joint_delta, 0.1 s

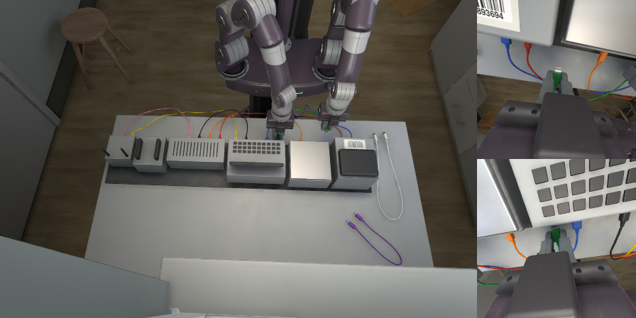R joints -38 7 29 116 -9 23 46, 323 -4 48, 11 0 -99, 0 -100 -1, 15. L joints -3 -7 26 130 0 30 3, 296 174 82, 0 0 -100, 0 -100 0, 15. Torso joints 623. Base. Camera 914 -105 1139, -41 -4 -91, -5 100 -2

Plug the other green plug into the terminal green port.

R505505499495502501493493 L500500500500500500500491 B500500500
